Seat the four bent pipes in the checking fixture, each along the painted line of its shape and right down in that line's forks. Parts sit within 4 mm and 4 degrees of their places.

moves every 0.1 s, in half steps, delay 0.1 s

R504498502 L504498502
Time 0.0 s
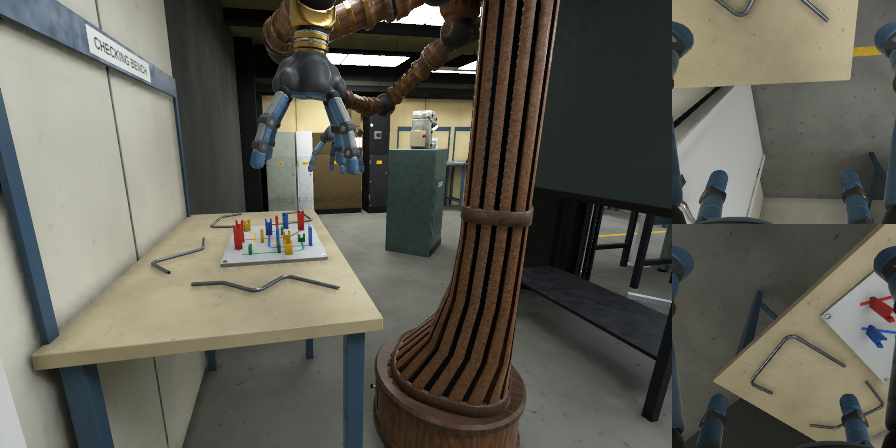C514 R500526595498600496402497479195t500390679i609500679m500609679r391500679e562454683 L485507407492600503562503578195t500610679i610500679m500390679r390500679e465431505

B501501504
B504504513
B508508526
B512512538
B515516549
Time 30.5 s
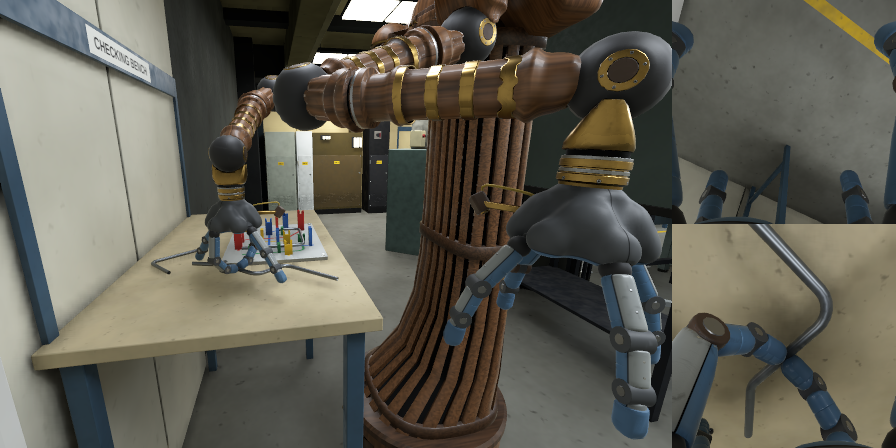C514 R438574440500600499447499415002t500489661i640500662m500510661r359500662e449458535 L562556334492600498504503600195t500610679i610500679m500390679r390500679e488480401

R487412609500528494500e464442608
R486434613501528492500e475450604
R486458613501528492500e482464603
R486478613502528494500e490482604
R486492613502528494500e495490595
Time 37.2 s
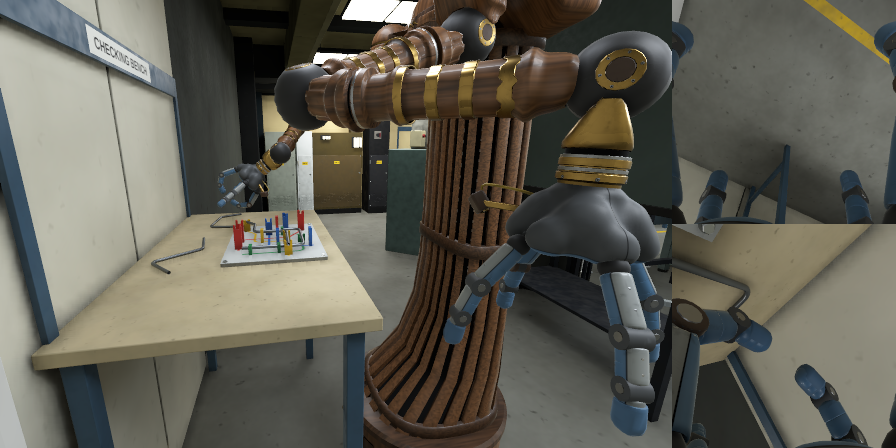C514 R389553573423564497437423489037t500472663i646500658m500529663r354500657e476457659 L562555334492600497504503600195t500610679i610500679m500390679r390500679e488480401

R460496540505504461500
R466498536503502462500
R467500532502502464500e463428452
R467502532502502464500e468456457
R467510532502502464500e474496468
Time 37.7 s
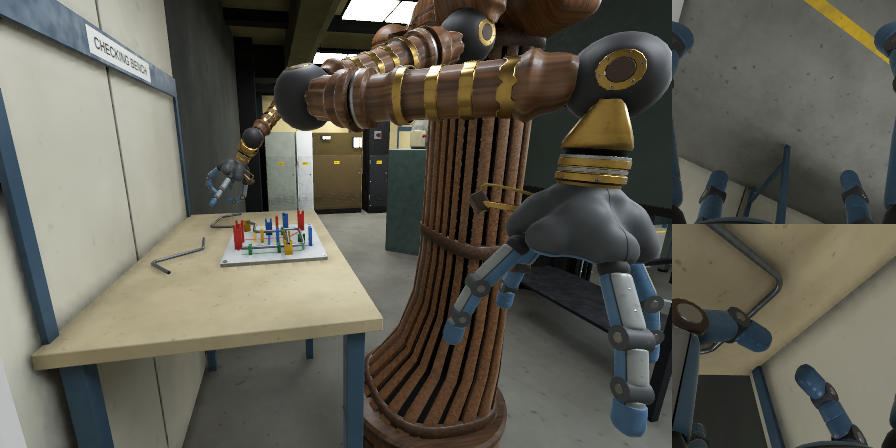C514 R378554583449586501415449488037t500472663i646500658m500529663r354500657e467433650 L562555334492600497504503600195t500610679i610500679m500390679r390500679e488480401

R467524534500502463500e478534476
R467534534500502463500e478560476
R470542531499502465500e472580467
R473550530498500467500
R473556528498500469500
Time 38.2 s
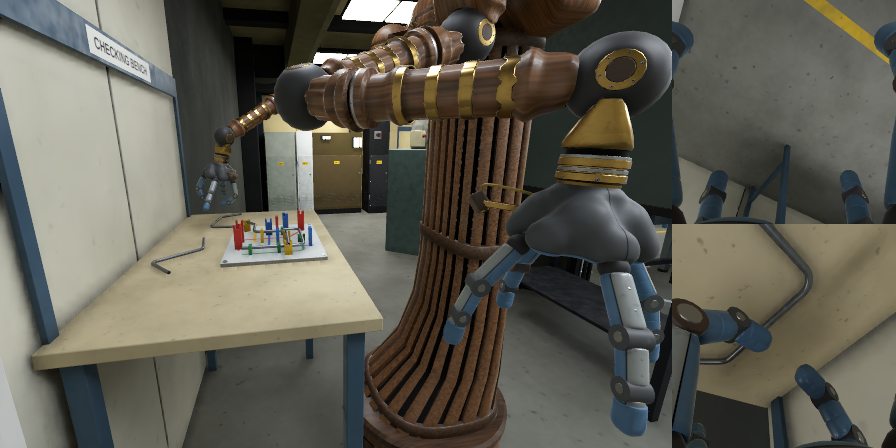C514 R370564592481598501402481490037t500472663i646500658m500529663r354500657e461442644 L562555334492600497504503600195t500610679i610500679m500390679r390500679e488480401

R479556524498502473500
R487558516499500480500
R494548510502500490500
R500528506e487528469
R501510503502500501500e491508479
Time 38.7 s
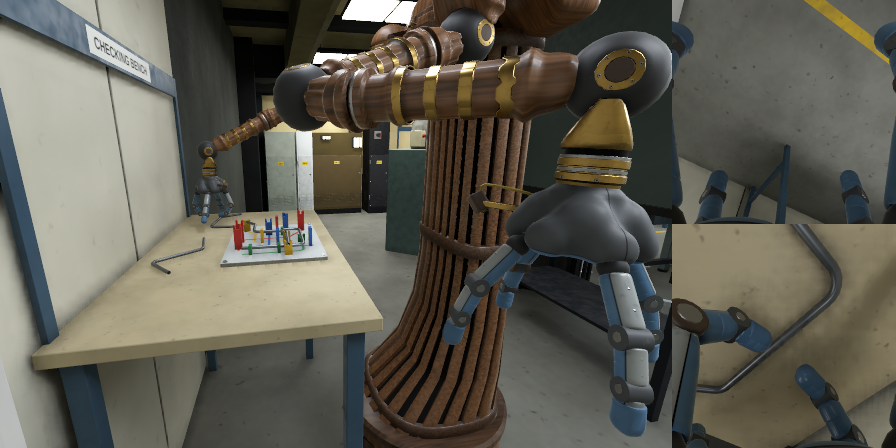C514 R366579597501600499400501490037t500472663i646500658m500529663r354500657e454462630 L562555334492600497504503600195t500610679i610500679m500390679r390500679e488480401

hold
hold
hold
hold
R504510500t500503500m500498500
R504520500t500505500m500495500
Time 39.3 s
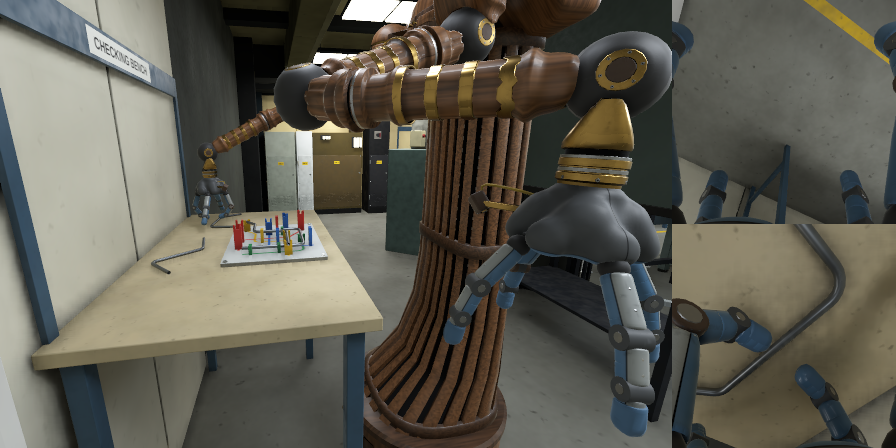C514 R365580597500600500400500490037t500472663i646500658m500529663r354500657e454462628 L562555334492600497504503600195t500610679i610500679m500390679r390500679e488480401

R504522500501502503500t500505500
R504520500t500505500m500495500
R504514500t500505500m500495500
R502508501t500505500m500495500
Rt500505500m500495500
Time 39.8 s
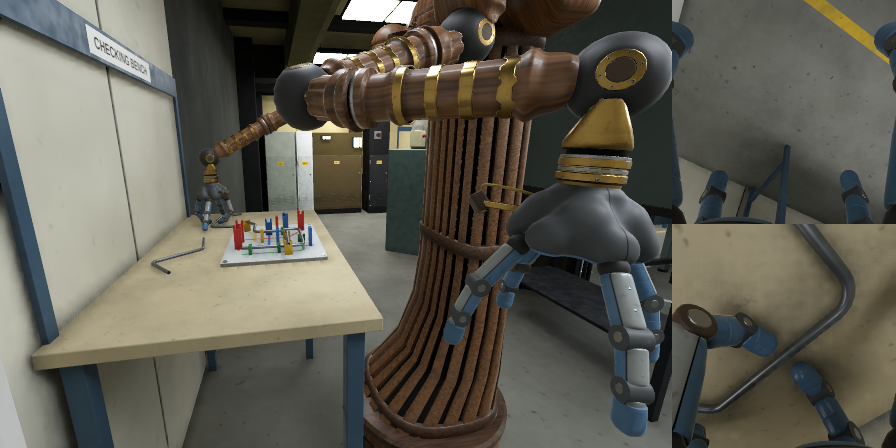C514 R366585597500600500400500491024t500479663i646500658m500523663r354500657e454466628 L562555334492600497504503600195t500610679i610500679m500390679r390500679e488480401

Rt500505500m500495500
Rt500505500m500495500
Rt500505500m500495500
Rt500504501m500496501
Rt500498501m500496501
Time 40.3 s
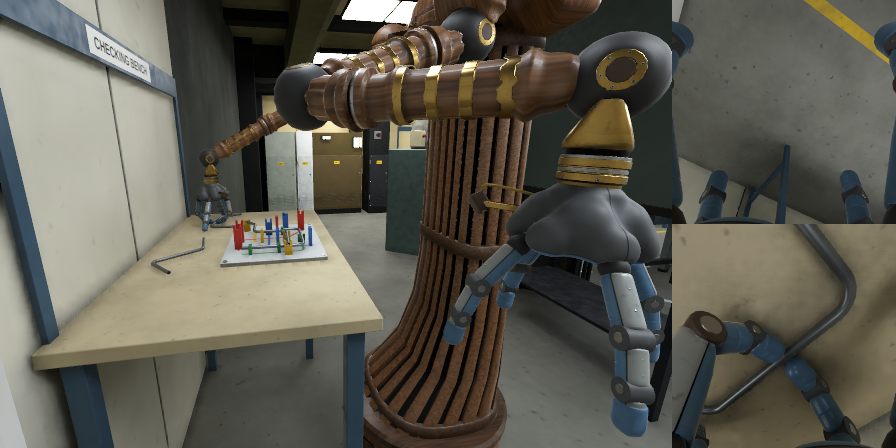C514 R366586597499600500400499491006t500488662i646500658m500514662r354500657e454466627 L562555334492600497504503600195t500610679i610500679m500390679r390500679e488480401

Rt500502498m500496497r501500501
Rt500509492i497500503m500487488r506500505
Rt500515487i493500506m500480481r508500506
Rt500515488i491500508m500479481r508500506
Ri505500495r497500496
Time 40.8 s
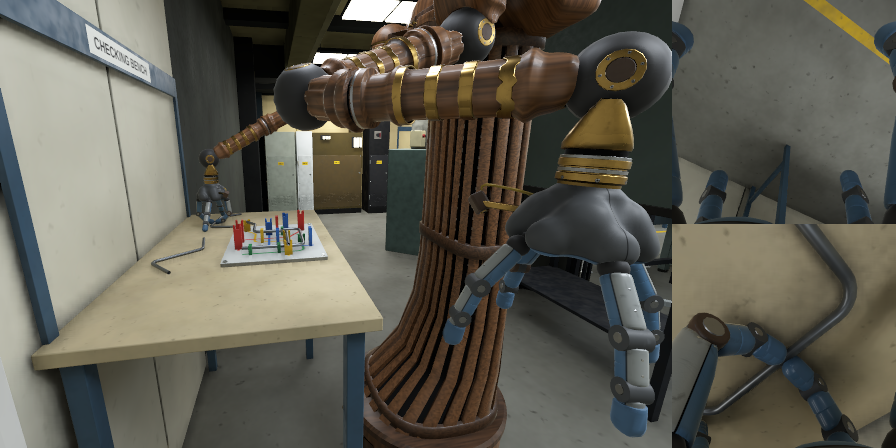C514 R366586597499600500400499491002t500490661i642500662m500511661r360500662e454466627 L562555334492600497504503600195t500610679i610500679m500390679r390500679e488480401

Ri505500495r497500496
Ri505500495r498500498
Ri505500495r502500501
Rr502500501
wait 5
R502494501
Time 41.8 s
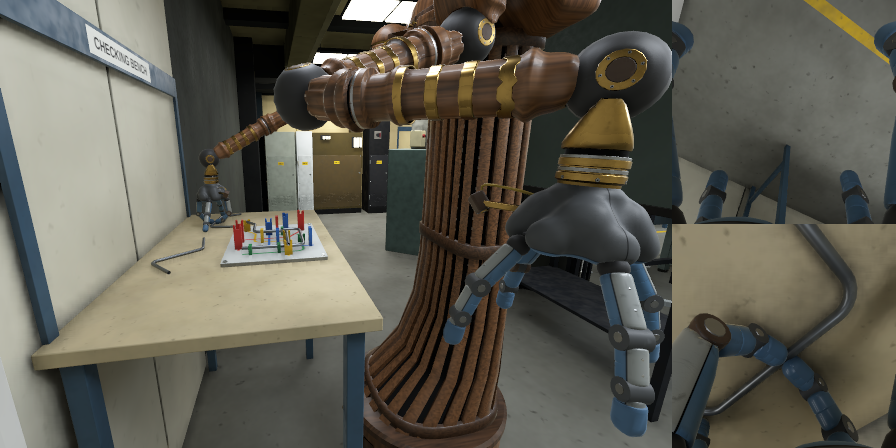C514 R366586597499600500400499491002t500490661i642500661m500512661r361500661e454466627 L562555334492600497504503600195t500610679i610500679m500390679r390500679e488480401

R504486500
R509466493
R517444485e500462515
R534424471501498498500e504442523
R552412452e506428526
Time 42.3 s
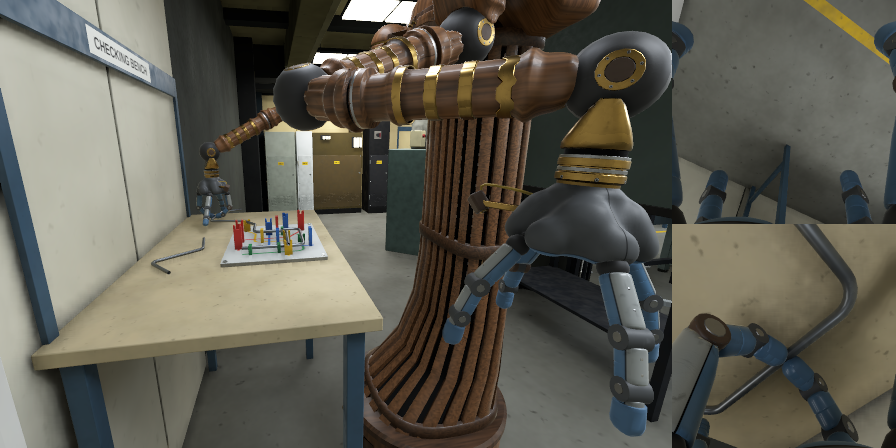C514 R370575593499600501400499490002t500490661i642500661m500512661r361500661e455456633 L562555334492600497504503600195t500610679i610500679m500390679r390500679e488480401

R564408438499498497500e506424522
R574412431499496497500e505428515
R578430426499496497500e502446505
R577450423499496497500e498458495
R579472424e493472486
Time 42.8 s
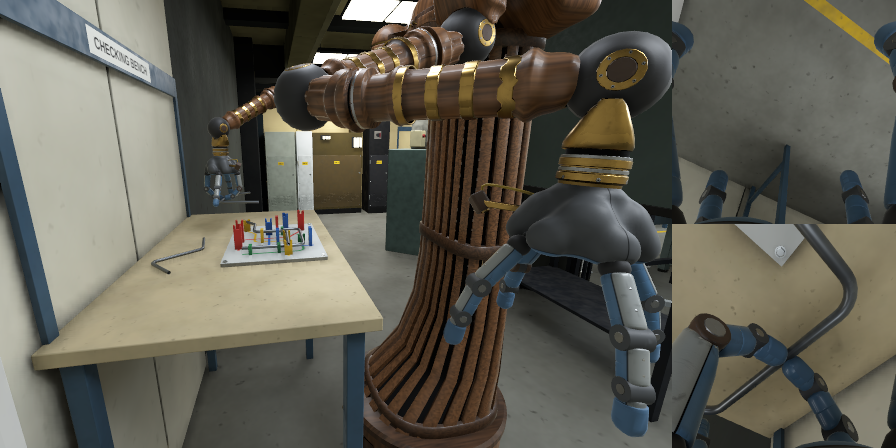C514 R387555576499600501401499488002t500490661i642500661m500512661r361500661e458439639 L562555334492600497504503600195t500610679i610500679m500390679r390500679e488480401

R579488424500496496500e489486480
R579496424e486498477
R579498424499498497500e485498474
R578498426499496497500e482496469
R578498426499496497500e480498464
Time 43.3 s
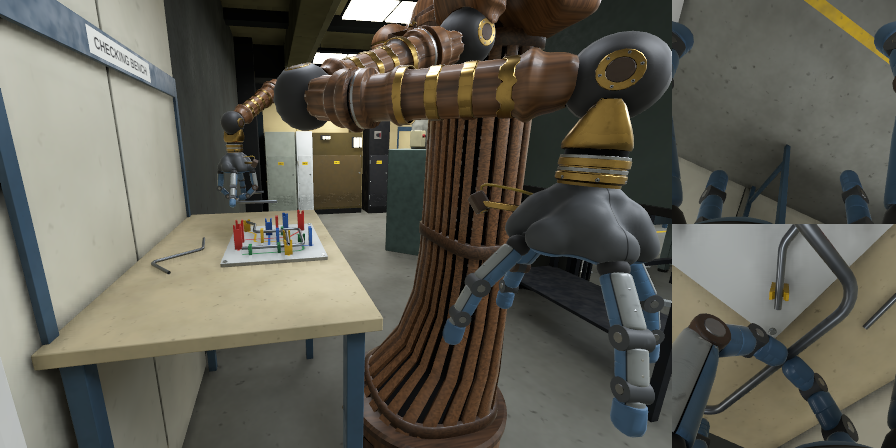C514 R411553553500600501401500485002t500490661i642500661m500512661r361500661e455432633 L562555334492600497504503600195t500610679i610500679m500390679r390500679e488480401

R577498428499496497500e479500461
R578498426e478506459
R577496428501496498500e477506452
R576500430e476508447
R569508437499498497500e478514448
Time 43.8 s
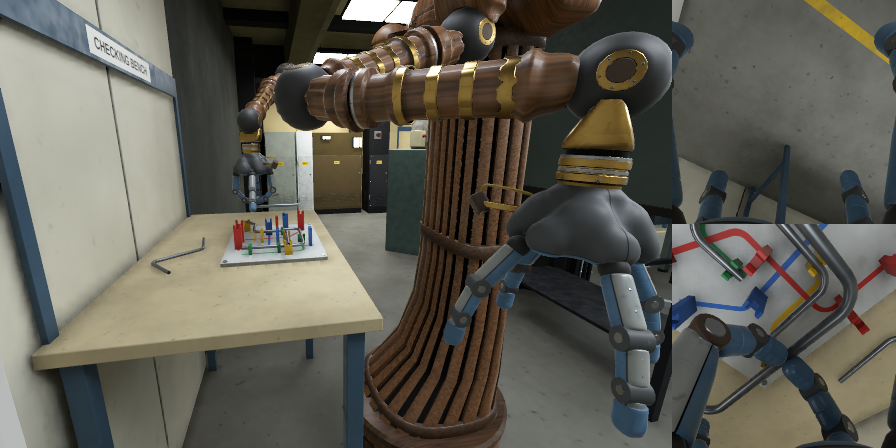C514 R432553532501600501402501482002t500490661i642500661m500512661r361500661e449432621 L562555334492600497504503600195t500610679i610500679m500390679r390500679e488480401

R558518448499496497500
R540532465
R523542481
R509534495
R506520502
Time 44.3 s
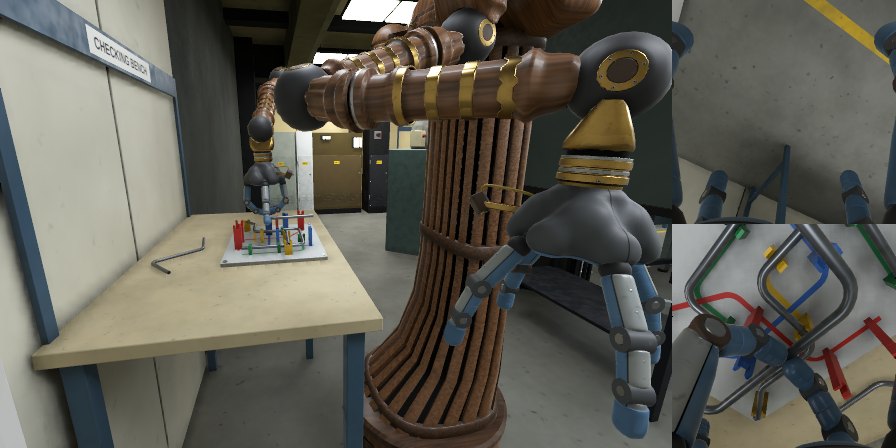C514 R441561523502600502402502480002t500490661i642500661m500512661r361500661e445438613 L562555334492600497504503600195t500610679i610500679m500390679r390500679e488480401

hold
hold
R502498501
hold
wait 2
R501500503
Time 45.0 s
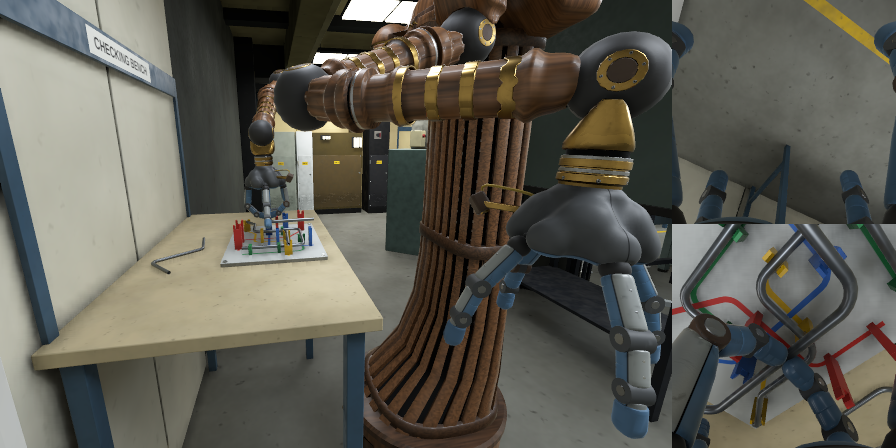C514 R441562523502600501402502480002t500490661i642500661m500512661r361500661e445440612 L562555334492600497504503600195t500610679i610500679m500390679r390500679e488480401

R501506503499500502500
R501508503
R503508503501502503500
R501510503e497502492
R501510503499500502500
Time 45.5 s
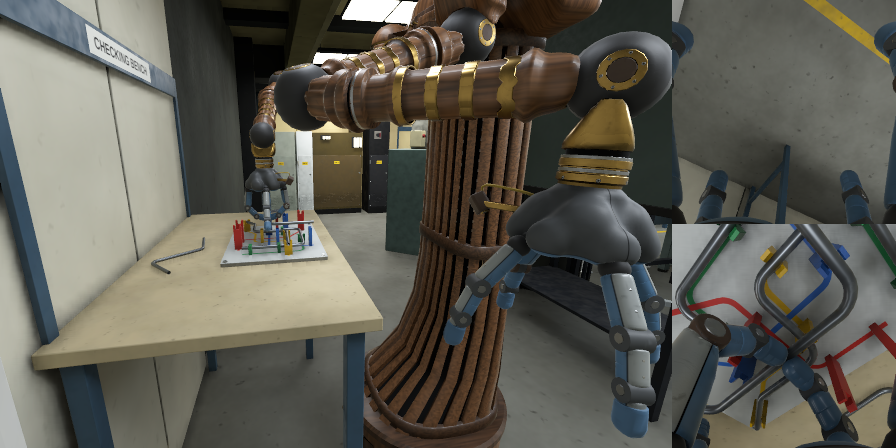C514 R441565523500600501402501481002t500490661i642500661m500512661r361500661e445441612 L562555334492600497504503600195t500610679i610500679m500390679r390500679e488480401

R501510503
R503510503
R501508503
R501508503
R501508503
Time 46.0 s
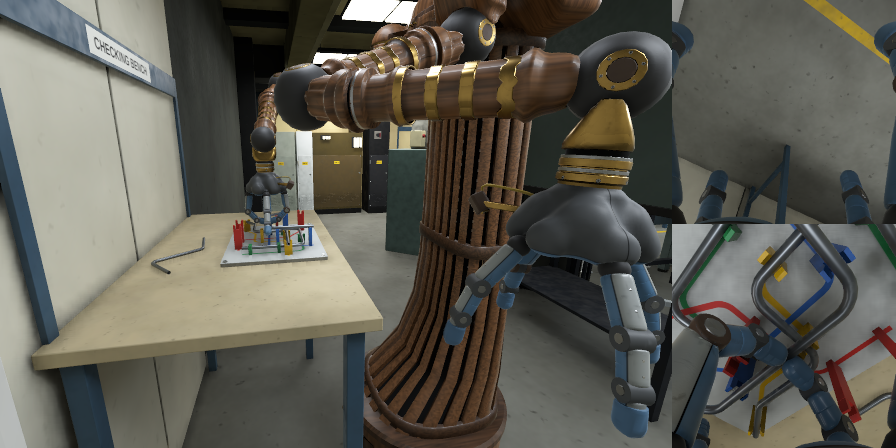C514 R441568523500600501402500481002t500490661i642500661m500512661r361500661e445443611 L562555334492600497504503600195t500610679i610500679m500390679r390500679e488480401

R501510503
R503510503
R503508503
hold
hold
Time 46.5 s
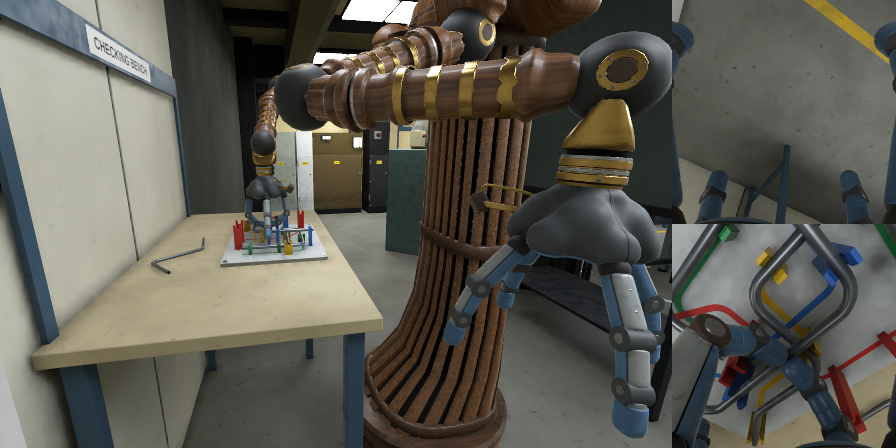C514 R441571523500600501402500481002t500490661i642500661m500512661r361500661e445445611 L562555334492600497504503600195t500610679i610500679m500390679r390500679e488480401

Rt500512491i505500496m500482485
R502498501t500505496i502500498m500492494
Rt500499500i500500501m500499500
R501498503i499500501m500501500
Rt500498500m500502500
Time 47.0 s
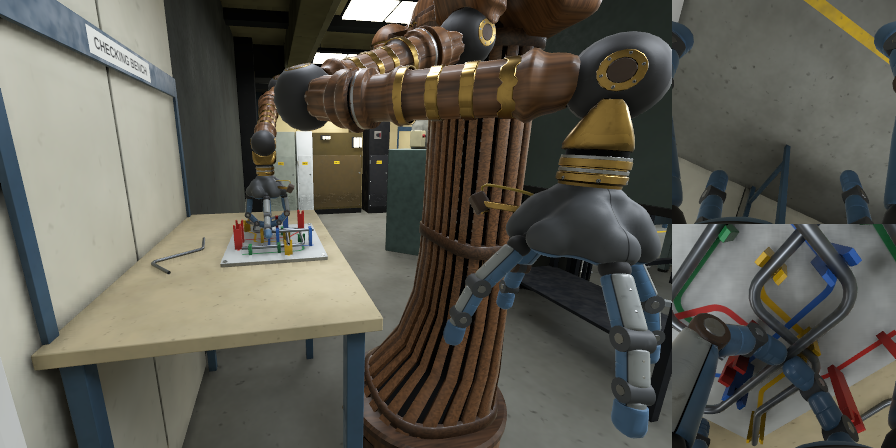C514 R441570523500600501402500481004t500489662i641500662m500512662r361500661e445445611 L562555334492600497504503600195t500610679i610500679m500390679r390500679e488480401

Rt500498499i499500501m500502499
R503496503t500495500i501500500m500505500
R501488503t500488501i503500498m500511501r496500498
R502468501t500485501i504500496m500514501e498476499
R502446501499500502500t500489501r500500501e501460503
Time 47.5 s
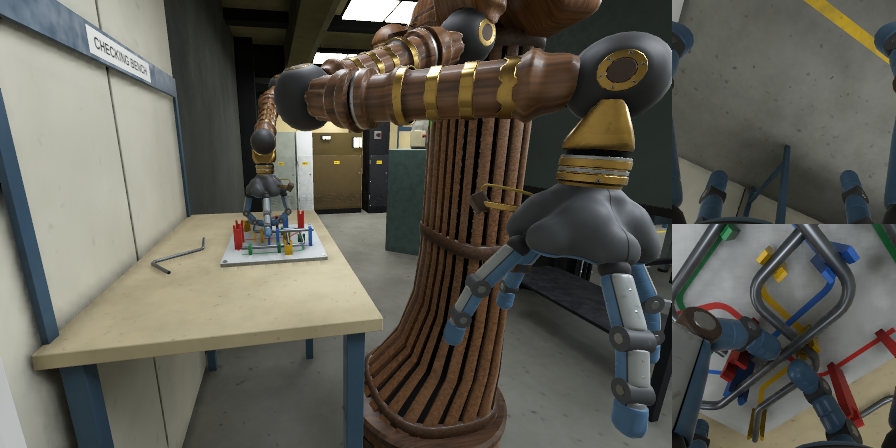C514 R441568523500600501402500481021t500479662i642500661m500521662r358500660e445445611 L562555334492600497504503600195t500610679i610500679m500390679r390500679e488480401

R496426500497500507500i503500497m500506501r500500501e505446513
R488416502493498517500r499500500
R477418499486496529500r497500498
R468432498482496538500r497500498
R464456498480496544500
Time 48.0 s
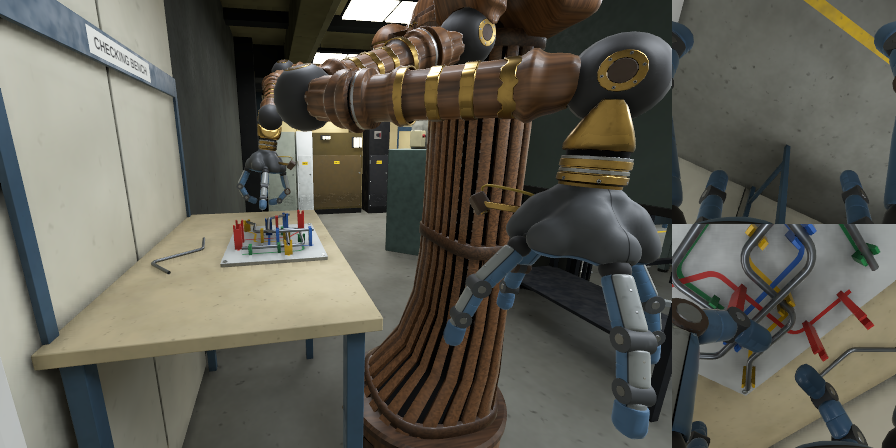C514 R435546522479597492405477480038t500471663i646500658m500529663r355500658e449428620 L562555334492600497504503600195t500610679i610500679m500390679r390500679e488480401

R463480496478496547500e514526540
R463492496478496547500e513554538
R465498496481496546500e512576533
R464502494480496548500e513588531 Le496498505
R462506493480498548500e516596530
